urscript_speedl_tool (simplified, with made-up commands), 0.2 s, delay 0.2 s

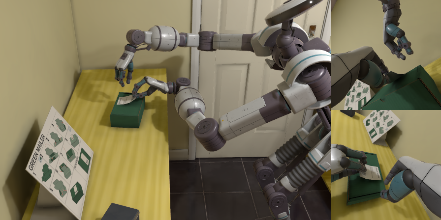R -229 956 1849, 0 100 -1, -65 -1 -76, 9, tips 21 37 153, 23 79 155, 9 54 92. L -165 985 1757, -81 54 -22, 55 83 5, 0, tips 22 -50 153, 29 -65 154, 6 -68 154. Base. Camera 1902, -1 52 85, 100 1 0

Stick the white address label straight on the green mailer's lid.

right: speedl(in_tool([0.000, 0.000, 0.000, 0.00, 0.00, 0.00]), a=5)
right: rq_move(236)
right: set_thumb([0.000, 0.000, 0.000])
right: set_index([0.000, 0.000, 0.000])
right: set_middle([0.000, 0.000, 0.000])
left: speedl(in_tool([0.000, 0.000, 0.000, 0.00, 0.00, 0.00]), a=5)
left: rq_move(255)
left: set_thumb([0.000, 0.000, 0.000])
left: set_index([0.000, 0.000, 0.000])
left: set_middle([0.000, 0.000, 0.000])
set_base([0.000, 0.000, 0.00])
